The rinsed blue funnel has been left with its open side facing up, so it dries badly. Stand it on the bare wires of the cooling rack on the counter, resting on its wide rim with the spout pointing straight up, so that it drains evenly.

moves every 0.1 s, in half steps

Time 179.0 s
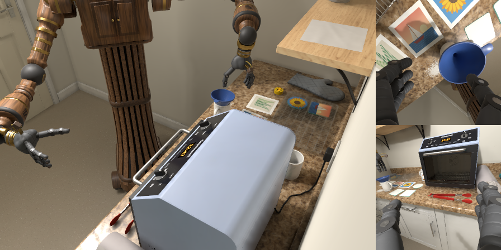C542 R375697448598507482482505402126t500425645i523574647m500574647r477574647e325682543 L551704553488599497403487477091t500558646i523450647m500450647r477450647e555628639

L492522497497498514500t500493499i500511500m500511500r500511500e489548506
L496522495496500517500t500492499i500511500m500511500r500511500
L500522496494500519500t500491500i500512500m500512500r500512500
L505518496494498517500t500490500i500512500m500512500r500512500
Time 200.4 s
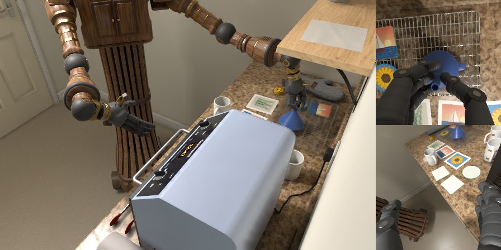C542 R449688477567555550547520414126t500425645i523574647m500574646r477574647e381662528 L616717526527596489438509422008t500512645i523494645m500486647r477493646e539661593

Lt500494498
Lt500495498m500508497
Lt500496498i500499500m500507497r500499500
Lt500498499i500498501m500506498
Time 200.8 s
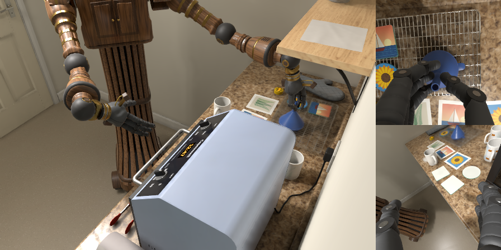C542 R449688477567555550547520414126t500425645i523574647m500574646r477574647e381662528 L616718526527596489438509422009t500512645i523494645m500485647r477492646e539661593

L500504500m500505498
L500508500498500501500m500506498
L500510500t500498499r500501499
L501510502
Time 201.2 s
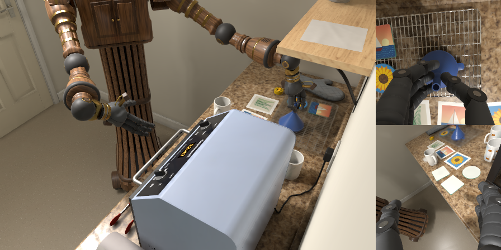C542 R449688477567555550547520414126t500425645i523574647m500574646r477574647e381662528 L616720526527596488438508422010t500513645i523493646m500486647r477492646e539661593

L501510502t500497499
L500510500t500496499r500501500
L498512501t500495498i500501500m500506498r500501500
L500500500t500494498m500507498r500503500
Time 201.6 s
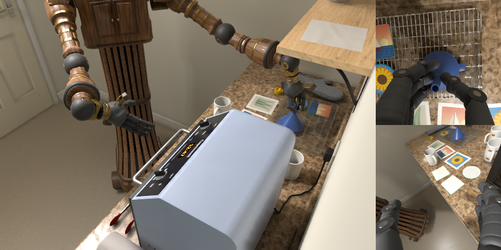C542 R449688477567555550547520414126t500425645i523574647m500574646r477574647e381662528 L616721526527595488438508422008t500512645i523493646m500486647r477493646e538661593

Lt500493497i500502499r500503499
Lt500494498
L501500502
hold
hold
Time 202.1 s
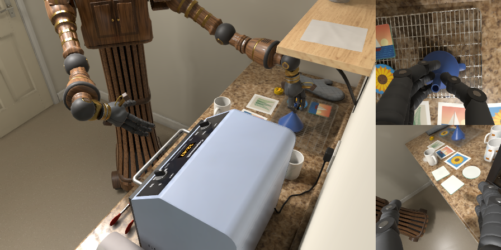C542 R449688477567555550547520414126t500425645i523574647m500574646r477574647e381662528 L616720526527596488438508422008t500512645i523494645m500486647r477493646e538661593

L499500503
L499496503t500497499m500503499r500501499
L498490501t500501500m500499500r500499500
L498480501t500502500i500498500m500498500r500498500
